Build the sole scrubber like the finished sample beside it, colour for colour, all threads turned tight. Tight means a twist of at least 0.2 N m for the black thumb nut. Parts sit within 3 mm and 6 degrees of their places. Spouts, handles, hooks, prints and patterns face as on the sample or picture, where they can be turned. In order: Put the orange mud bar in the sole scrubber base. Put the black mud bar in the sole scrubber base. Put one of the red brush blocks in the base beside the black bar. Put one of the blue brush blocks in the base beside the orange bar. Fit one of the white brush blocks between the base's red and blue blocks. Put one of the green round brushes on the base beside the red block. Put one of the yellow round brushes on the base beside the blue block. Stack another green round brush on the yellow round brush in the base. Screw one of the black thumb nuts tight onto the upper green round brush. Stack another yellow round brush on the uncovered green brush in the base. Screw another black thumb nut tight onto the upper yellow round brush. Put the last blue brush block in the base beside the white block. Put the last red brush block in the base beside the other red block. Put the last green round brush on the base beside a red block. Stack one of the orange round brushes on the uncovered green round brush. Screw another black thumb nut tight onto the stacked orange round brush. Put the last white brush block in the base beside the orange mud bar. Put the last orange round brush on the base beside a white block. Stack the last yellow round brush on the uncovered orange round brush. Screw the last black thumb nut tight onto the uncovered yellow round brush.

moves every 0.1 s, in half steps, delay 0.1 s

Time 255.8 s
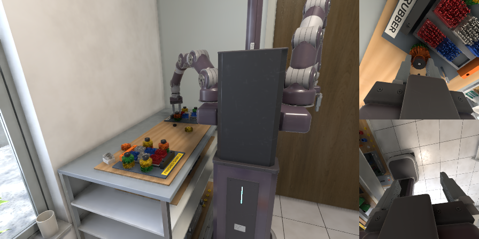C518 R668577503500600500593500463094e648458480 L488603607501600501598499521037e509504555

L501498498500394500500
L501498498500396500500
L499498498500396500500
L499496498500396500500
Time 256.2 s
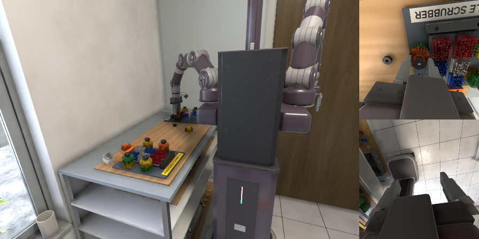C518 R668577503500600500593500463094e648458480 L489603607500600501553499585037e509504555

L501496498500396500500
L501496498500394500500
L501498498500394500500
L499498498500402500500
